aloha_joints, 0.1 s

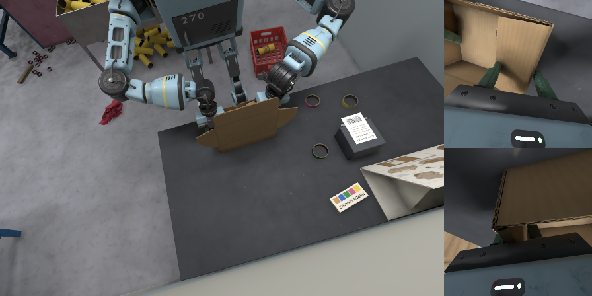R joints 92 27 -95 104 44 -82 81, 509 -102 821, 41 -8 -91, -1 100 -10, 31. L joints 96 34 -85 95 83 -75 60, 512 114 878, 1 -24 -97, -1 97 -24, 68. Torso joints 443. Base. Camera 985 -79 1692, -43 -1 -90, 25 96 -12
[1.683, 0.595, -1.482, 1.651, 1.449, -1.311, 1.050, 0.62, 1.610, 0.470, -1.663, 1.810, 0.774, -1.429, 1.417, 0.28, 0.443, 0.000, 0.000, 0.000]

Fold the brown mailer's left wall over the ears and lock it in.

[1.697, 0.565, -1.525, 1.677, 1.345, -1.327, 1.136, 0.64, 1.593, 0.469, -1.685, 1.800, 0.726, -1.414, 1.435, 0.28, 0.443, 0.000, 0.000, 0.000]
